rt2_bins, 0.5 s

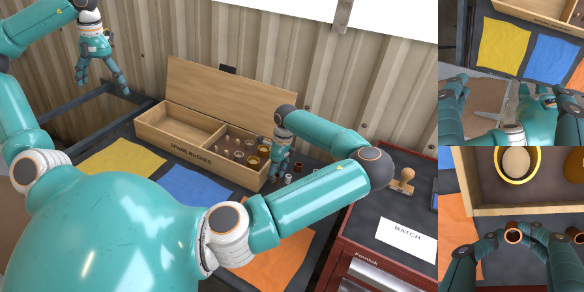R 504 -259 65, 0 0 -100, 98 -20 0, 18, tips 0 -16 145, 12 18 146, -12 19 147. L 364 246 361, 0 0 -100, 0 -100 0, 126, tips 0 75 145, 12 -74 147, -12 -74 147. Base. Camera -280 -339 789, 74 27 -62, 36 -93 2

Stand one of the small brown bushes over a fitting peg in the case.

0 131 134 169 127 128 153 250 128 129 127 128 127 128 128 127 128 128 128 128 128 128 128 0 128 128 128 128 128 128 128 128 128 128 128 128
